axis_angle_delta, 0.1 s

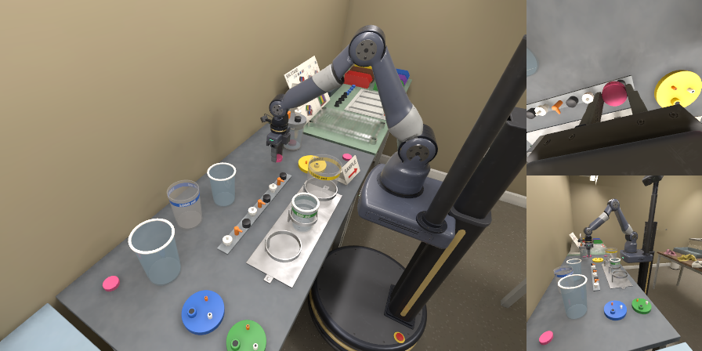R 532 90 971, 1 0 -100, -1 -100 0, 43. Base. Camera 116 946 1636, 38 -68 -63, -87 -50 2

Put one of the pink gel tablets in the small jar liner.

position: -4.2 4.0 1.7; rotation: 0.59 0.80 0.05 0.4; gripper: 4.0
base: 0.0 0.0 0.0
